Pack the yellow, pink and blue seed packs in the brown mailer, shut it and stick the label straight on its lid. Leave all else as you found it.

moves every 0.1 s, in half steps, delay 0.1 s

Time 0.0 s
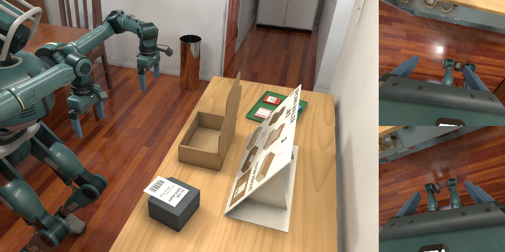C536 R419667477500600500463500407110e368624424 L461672562500600500463500407110e422630625

hold
R500496500 L500496500
R500488500e500488500 L500488500e500488500
R500476500e500476500 L500476500e500476500
R500466500e500466500 L500466500e500466500
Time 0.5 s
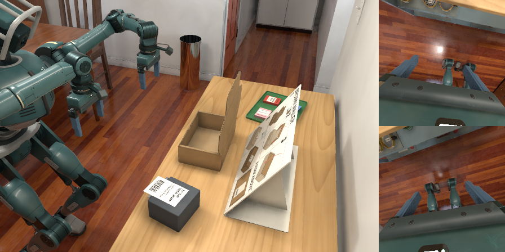C536 R419664477499600500463500407110e368623424 L461670562500600500463500407110e422629625

R500458500e500460500 L500458500e500460500
R500448500e500454502 L500448500e500454498
R500450500e500456502 L500450500e500456498
R500458500e500460500 L500458500e500460500
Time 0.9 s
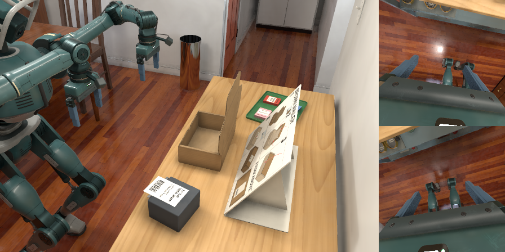C536 R419654477500600500462500407110e368614424 L461660562500600500463500407110e421621625

R500462500e500460500 L500462500e500460500
R500464500e500460500 L500462500e500460500
R500462500e500462500 L500462500e500460500
R500460500e500460500 L500460500e500460500
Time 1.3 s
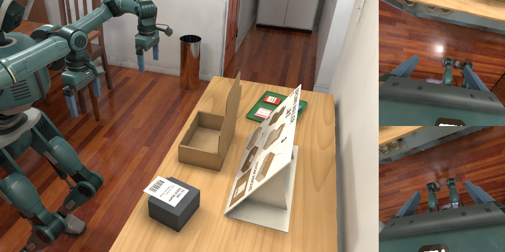C536 R419645477500600500463500407110e368605424 L461651562500600500463500407110e421611625

R500462500e500460500 L500462500e500462500
R500462500e500462500 L500462500e500462500
R500462500e500462500 L500462500e500462500
R500460500e500460500 L500460500e500460500
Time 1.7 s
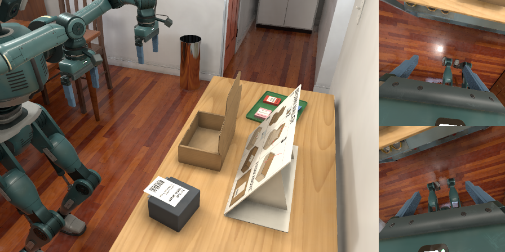C536 R419636477500600500463500407110e368596424 L461642562500600500463500407110e421603625

R500462500e500462500 L500464500e500462500
R500462500e500462500 L500462500e500462500
R500464500e500464498 L500464500e500462500
R500462500e500460500 L500460500e500460500
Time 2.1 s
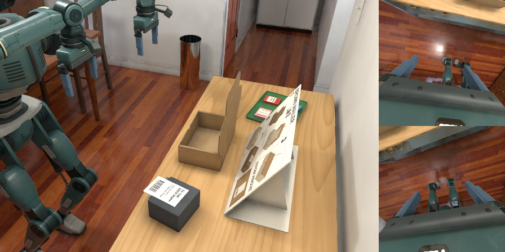C536 R419628477500600500463500407110e368587424 L461634562500600500463500407110e421594625

R500464500e500462498 L500464500e500462500
R500472500e500464498 L500472500e502464502
R500484500e500476498 L500484500e500476502
hold
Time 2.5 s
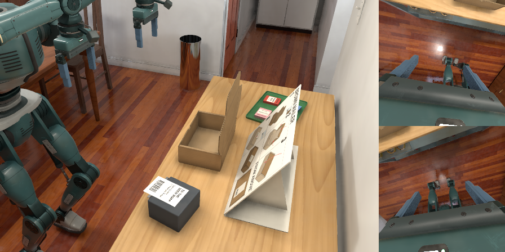C536 R419621477500600500463500407110e368579424 L461626562500600500463500407110e422585625

hold
hold
hold
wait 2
B502503498
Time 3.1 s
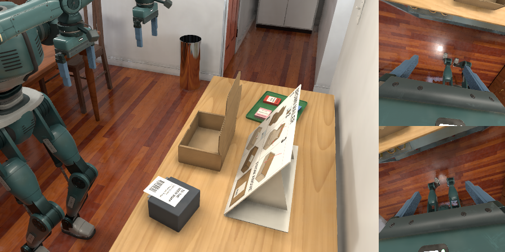C536 R419621477500600500463500407110e368578424 L461626562500600500463500407110e421584625

B505506496
B508510494
R502500500 B511514491
B513518488
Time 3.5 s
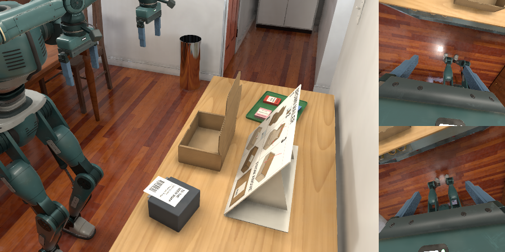C536 R421621478500600500461500408110e369578425 L465626562500600500462500408110e425584625

B516521486
B518523485
B521526483
B523529481
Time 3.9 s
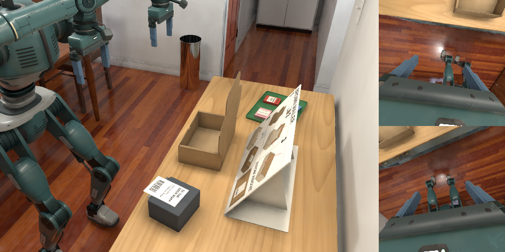C536 R429621480500600500457500410110e375578429 L476626563500600500457500410110e439584627

B525531479
B526533478
B527535478
B528536477
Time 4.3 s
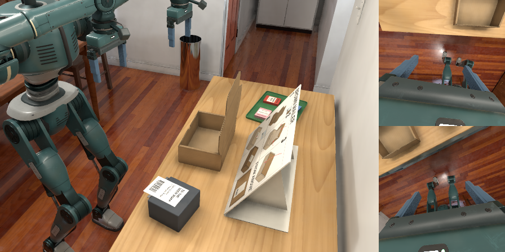C536 R442621482500600500451500413110e383578435 L494626562500600500452500413110e460584628

B529536476
B529536475
B529537475
B528536476
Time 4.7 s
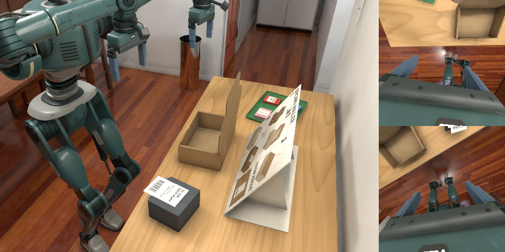C536 R456621484500600500445500417110e394578441 L514626559500600500445500416110e485584629

B528535477
B528535477
B526534478
B524532479
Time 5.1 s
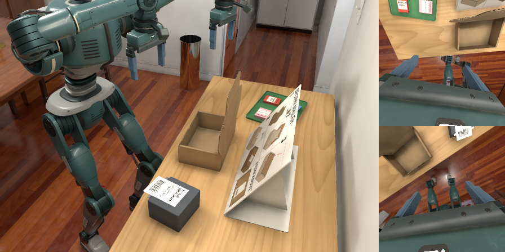C536 R470621485500600500439500421110e405578447 L533626556500600500439500421110e509584627

B523529481
B521526483
B518523485
B515520487
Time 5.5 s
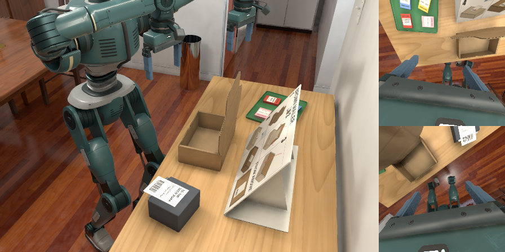C536 R481621485500600500434500425110e414578451 L548626552500600500435500424110e530584624

B513517489
B511514491
B508510493
B505506495
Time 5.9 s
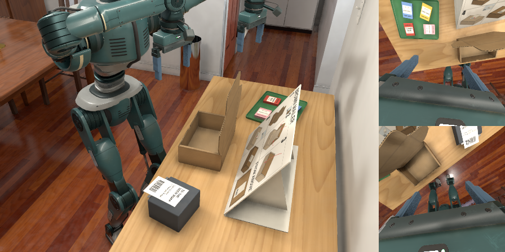C536 R487621485500600500432500427110e420578453 L557626549500600500432500426110e541584622

hold
hold
hold
hold
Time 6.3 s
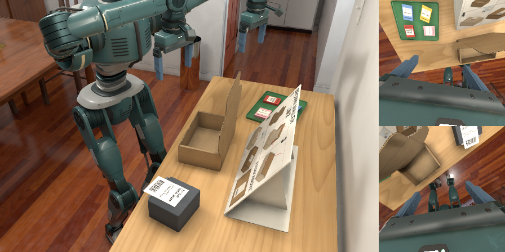C536 R488621484500600500432500427110e421578453 L558626549500600500432500427110e544584621

hold
R496518504514508498500 L508520503500498500500
R489538511531520493493 L517544508500496500492
R482556518549534491500 L527576511500492500500
R479562526563548491494 L537600514500490500486
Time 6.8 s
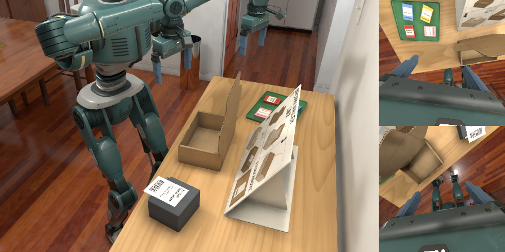C536 R486625486502599512427510433104e418582450 L560631550500600500433500426110e544587622

R478552532571558492500e408580462 L542612517500488500500e509538513
R484536532573562494495e402574475 L542616517500488500480e507534509
R491518527573564498500e407568486 L542616519498488500500e508536503
R500502518572568502496e412558496 L544618519498488500480
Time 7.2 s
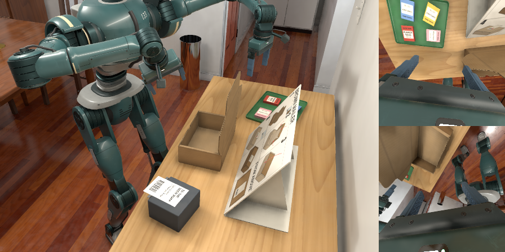C536 R482636492522581554409537481093e399599441 L568655553500600500440500420104e546595624

R508490505570568504500e417544505 L542612517500488500500
R511484491570568506496 L538604516500488498496
R515480475569568510500 L531578512498492498500
R518478464569566512495 L519550508500496500500
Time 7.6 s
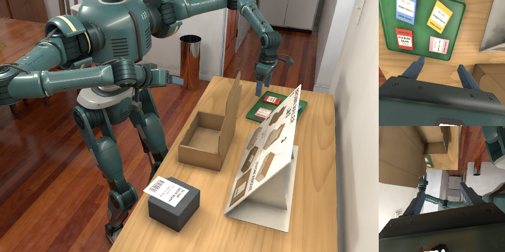C536 R484634494554547570416526548085e380610442 L578680557500600500447500415082e548603623

R518480450569566512500 L510524503500498500500
R515482437567566514496
R510488427569566516500
R509494419569566516496
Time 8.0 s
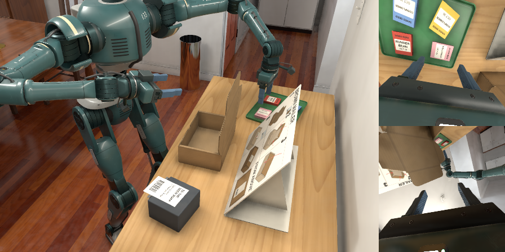C536 R487630483583521551452481586076e367614445 L580687559499600500449500414082e549606621

R503502416567562514500
R497506417565560513496
R490514412569560516500e483462510
R484520408573564516496
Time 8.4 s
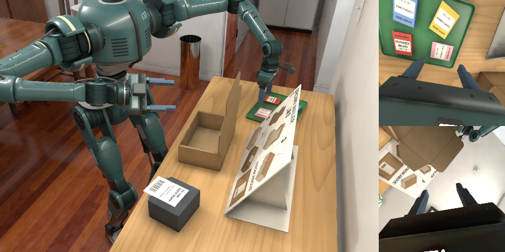C536 R488630465598515516498434575068e361610448 L580687558500600500449500414082e549606621

R478532413573564516500e491490505
R471536420573562514496e489504505 L500500500
R463542432573562514500
R462542443573562514496
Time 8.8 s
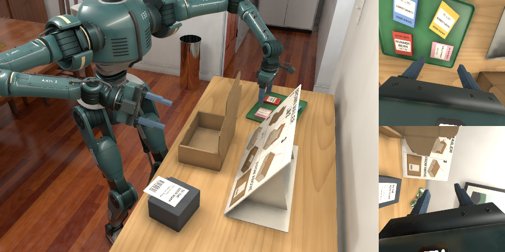C536 R483636446594528480532407520060e358607450 L580687559500600500449500414082e549606621

R459542457573562514500
R455542469573564514495
R451536486571564516500
R449532502570564518496
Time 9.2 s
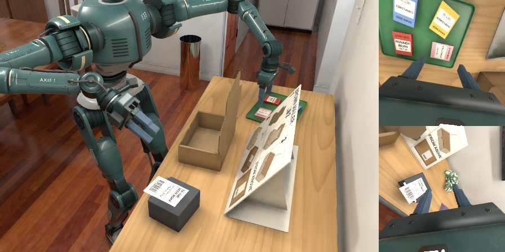C536 R474646436574555463535420452051e359606450 L580687559500600500449500414082e549606621

R447526520570564520500
R448516536570562524495e523472493
R446504554567560530500e525464493
R444492568561558533500e523464494
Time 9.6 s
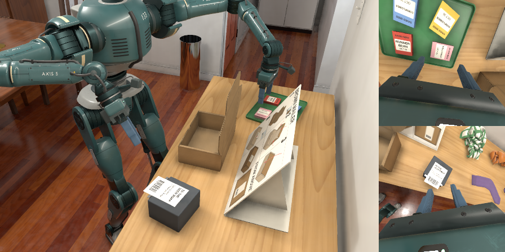C536 R462651440545584471509464407042e363602448 L580687559500600500449500414082e549606621

R453484561547544529500
R467484545532528522500
R481490526517514512500
R493496509506504505497
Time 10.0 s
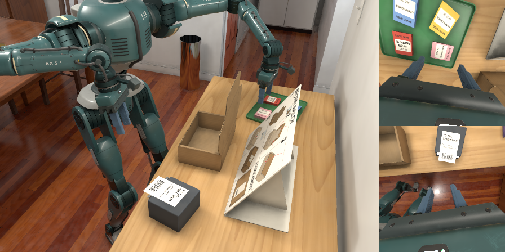C536 R452649452519598494479498402042e367597448 L580687559500600500449500414082e549606621

R500500500502500502497
hold
hold
hold
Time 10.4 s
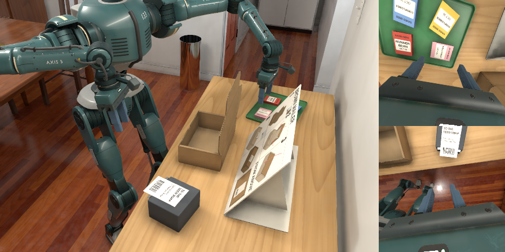C536 R451648453516599496477500403039e367596447 L580687559500600500449500414082e549606621

L502516500
L504536500
L506556501500498500500
L506566501
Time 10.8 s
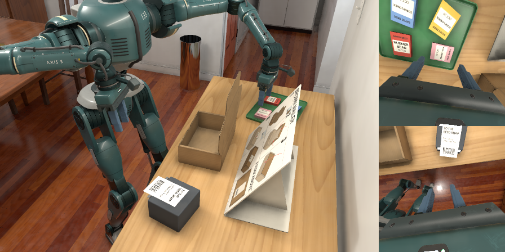C536 R451648453517599496478500403039e367596447 L581691559500600500449500414082e549607620

L502560500
L500546500
Re500500500 L500534500e500524496
L500526500e500524498
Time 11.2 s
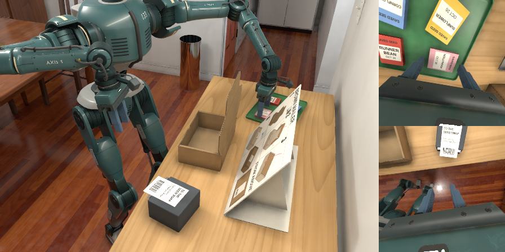C536 R451648453517599496478500403039e367596447 L581704559500600500450500413082e551613616

L500514500
hold
L500500500
L500500502500500500460
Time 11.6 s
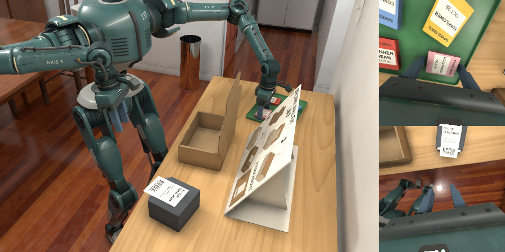C536 R451648453517599496478500403039e367596447 L582707559500600500450500414082e551616616

L500500502500500500460
L500500500500500500460
L500500500500500500460
L500500500500500500490
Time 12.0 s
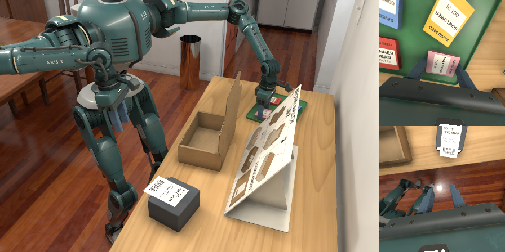C536 R451648453517599496478500403039e367596447 L582707559500600500450500413068e551616616

L500500500500500500490
L500500500500500500490
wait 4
L500480500
L498456500
L485430504
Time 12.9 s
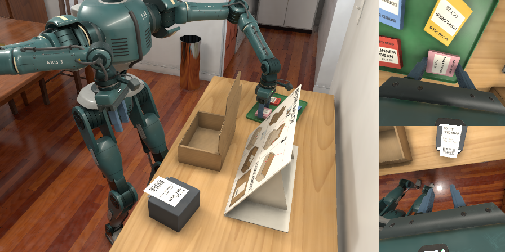C536 R451648453517599496478500403039e367596447 L581704559500600500450500414067e550615617

L467418510500498500500
L431432520500496500500
L400454531500494500500e474482568
L386462533500492502500
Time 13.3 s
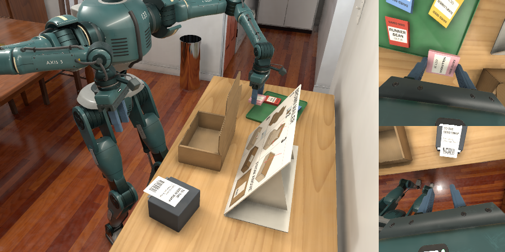C536 R451648453517599496478500403039e367596447 L570689562501600500452500413067e548610627

L384466529502492502500
L382470513502492502500
L384472491502492502500
L396478456502492502500
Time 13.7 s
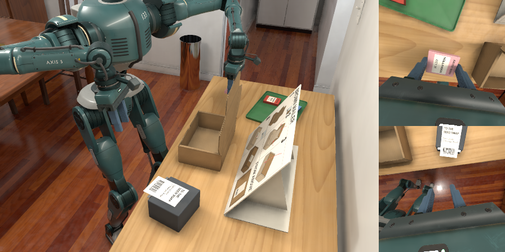C536 R451648453517599496478500403039e367596447 L545682566501600500457500410067e542609639

L414486424500492502500e539470402
L435494400500494502500
L456498386500494502500
L465504379500494502500
